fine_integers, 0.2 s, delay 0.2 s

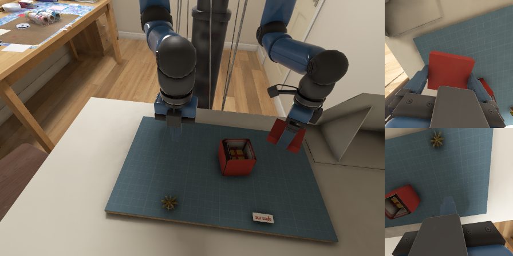R 512 -48 140, 0 0 -100, 1 -100 0, 0. L 422 285 113, -1 4 -100, 90 -44 -3, 91. Base. Camera 849 10 537, -68 -3 -73, -12 99 6
51176,-4806,14017,-31411,-186,18,0,42241,28454,11325,-26363,-16402,-115,9101,0,0,0

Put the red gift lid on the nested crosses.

51155,-4857,14044,-31388,-173,19,0,46305,18958,14028,-29372,-8664,17,8857,16,-12,-1
